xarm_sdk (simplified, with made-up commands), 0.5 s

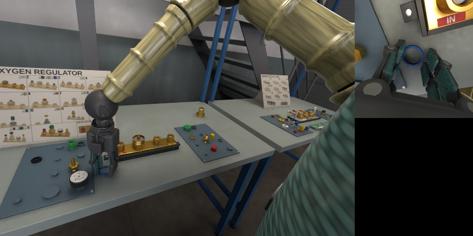R 627 146 904, 0 2 -100, -68 -73 -2, 41. Camera 181 255 1334, 66 -60 -45, -61 -78 14
arm.set_servo_cartesian([627.2, 145.9, 904.1, -179.0, 0.8, -42.8])
arm.set_gripper_position(314)

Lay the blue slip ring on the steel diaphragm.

arm.set_servo_cartesian([627.0, 146.4, 915.4, -179.7, 0.6, -58.4])
arm.set_gripper_position(493)
